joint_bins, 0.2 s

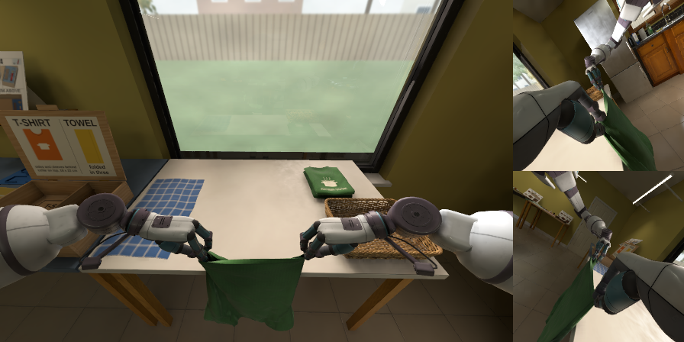R joints 76 77 -63 130 126 -37 -62, 489 -147 125, 4 44 -90, 10 89 44, 0, tips 16 49 153, 26 60 154, 7 60 155. L joints 86 77 -74 128 130 -38 -67, 495 151 121, 3 -44 -90, -7 90 -44, 0, tips 23 -49 153, 39 -61 155, 6 -61 154. Torso joints 413. Base. Head 0 35. Camera 232 0 582, 82 0 -57, 0 -100 0

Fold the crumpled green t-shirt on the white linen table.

135 118 119 114 125 124 124 0 128 128 128 128 128 128 128 128 128 128 118 127 115 123 125 129 0 128 128 128 128 128 128 128 128 128 127 128 128 128 128 128
